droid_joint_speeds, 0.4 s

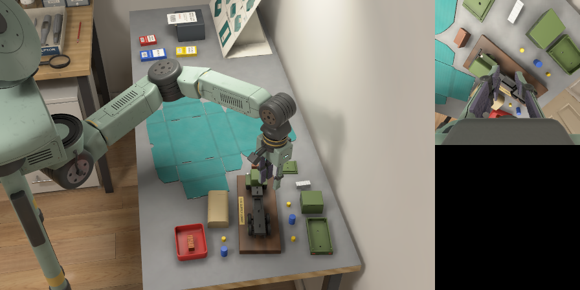R joints -22 100 80 91 79 100 98, 716 -221 105, -1 0 -100, 20 -98 0, 30. Torso joints 600. Base. Camera 145 -1025 1183, 33 64 -69, 88 -47 -2

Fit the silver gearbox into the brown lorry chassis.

[0.24, -0.02, 0.07, -0.73, 0.14, 0.04, 1.15, 0.75, 0.000, 0.000, 0.000, 0.000]
